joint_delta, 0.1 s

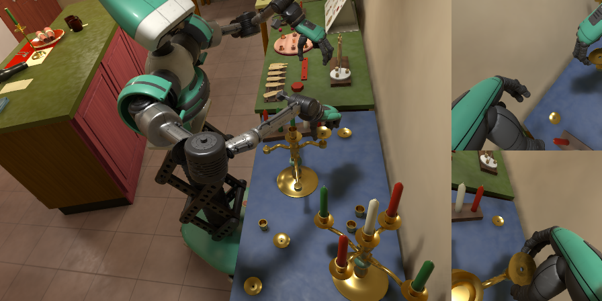R joints 96 45 -103 101 86 -42 8, 509 -60 261, 0 2 -100, 64 77 2, 51, tips 15 11 124, 24 77 125, 6 77 126, -10 42 57, -22 42 52. L joints 64 51 -41 117 63 -90 31, 479 166 399, 1 1 -100, -94 35 0, 73, tips 14 -3 124, 24 -91 126, 6 -91 125, -10 -40 66, -22 -39 59. Torso joints 341. Base. Camera 503 -861 1022, -29 65 -70, 96 20 -22

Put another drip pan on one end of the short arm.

R489490486496464513522485t500509499i499495499m500496499r500500500l500500500 L501499500500500499500500t500501500i500499500m500500500r500500500l500500500
